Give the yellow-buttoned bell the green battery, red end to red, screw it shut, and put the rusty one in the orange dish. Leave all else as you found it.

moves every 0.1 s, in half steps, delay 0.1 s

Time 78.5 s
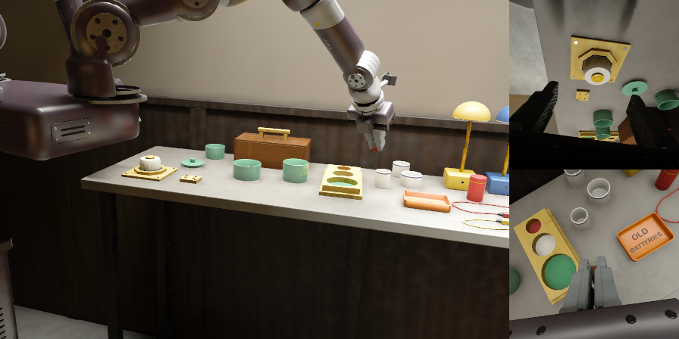C516 R582562511538580547578500437009e508472466 L414562552547588499525488596090e372450523

R516496497
hold
R496498500500502500500
hold
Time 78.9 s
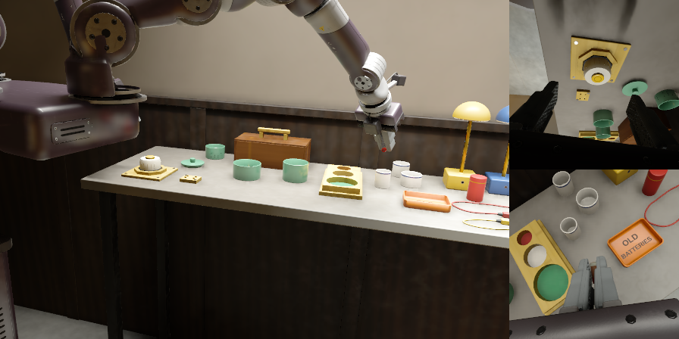C516 R584562510540579546575500434009e509473465 L414562553547588499526488596090e372450523

hold
B501497500
B504486500
B508471500
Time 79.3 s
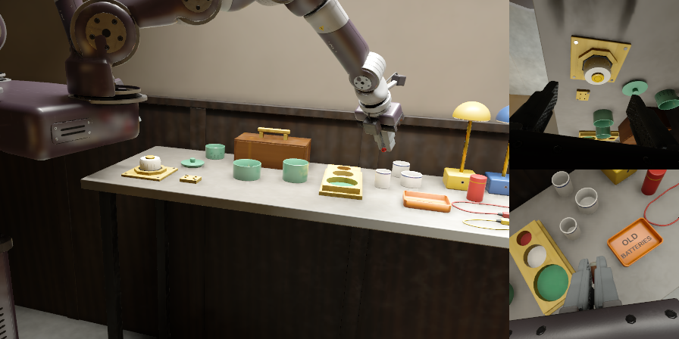C516 R584562510541579546575500434009e509473465 L414562552547588499526488596090e373450523

B511457500
B513450500
B513451500
B511459500
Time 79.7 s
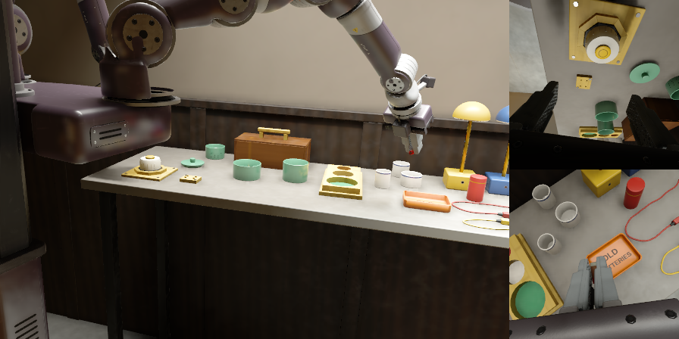C516 R603563506540579546575500434009e525473462 L433562548546589499526488596090e389450520

B507473500
hold
hold
hold
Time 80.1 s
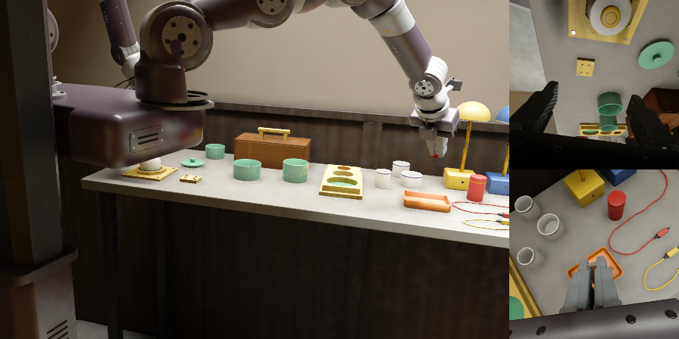C516 R613563504540579546575500434009e537472460 L443562546546589499526488596090e400450517

hold
hold
hold
hold
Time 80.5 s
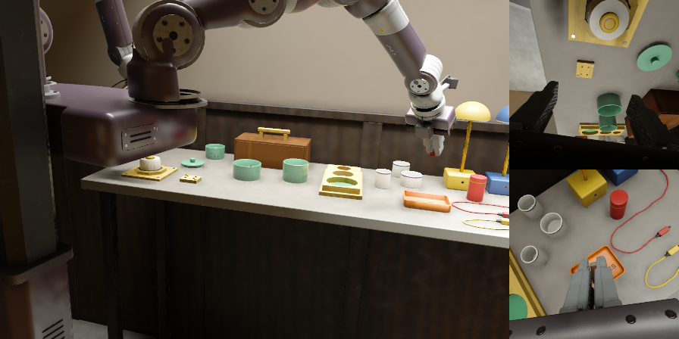C516 R612562504540579546575500434009e536473460 L442562547546589499526488596090e400450517

hold
hold
hold
R498512500
